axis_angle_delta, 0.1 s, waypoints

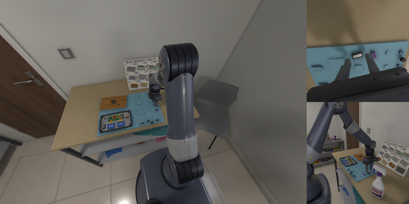R 504 -2 43, 0 0 -100, -98 -22 0, 42. Base. Camera 15 135 676, 61 -16 -77, -25 -97 0

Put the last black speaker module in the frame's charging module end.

position: 0.0 0.0 -1.2; rotation: 0.11 -0.98 0.19 0.1
base: 0.0 0.0 0.0
